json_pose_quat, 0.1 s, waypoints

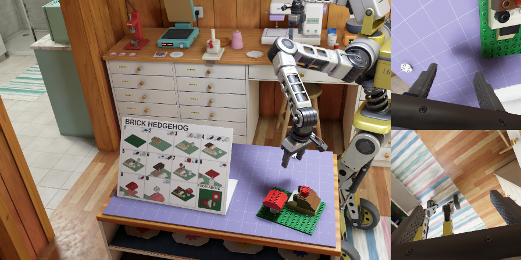R 488 -285 230, 0 0 -100, 0 -100 0, 110. L 107 596 115, 21 -8 -97, 35 94 0, 62. Base. Camera -332 1689 1019, 52 -66 -55, -81 -58 -8
{"right": {"position": [0.488, -0.285, 0.230], "rotation": [0.000, 1.000, 0.000, 0.001], "gripper": 0.110}, "left": {"position": [0.107, 0.596, 0.115], "rotation": [0.113, 0.177, 0.977, -0.020], "gripper": 0.062}, "base": [0.000, 0.000, 0.000]}

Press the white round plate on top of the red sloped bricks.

{"right": {"position": [0.487, -0.285, 0.229]}, "left": {"position": [0.135, 0.505, 0.095], "rotation": [0.049, 0.207, 0.977, -0.013], "gripper": 0.053}}
